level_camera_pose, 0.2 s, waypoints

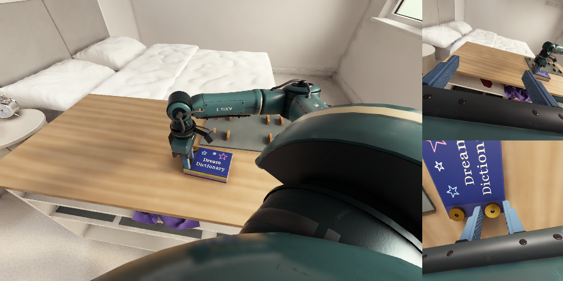R -76 450 372, 2 100 -1, -16 -1 -99, 35. L -517 191 -90, 8 7 99, 100 1 -8, 110. Base. Head -45 44. Camera 502, 0 69 72, 100 0 0
R481612343502600499484499401035 L371548227508507599600501492110 B500500500 E500500

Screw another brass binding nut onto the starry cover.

R481612343502600499483499401000
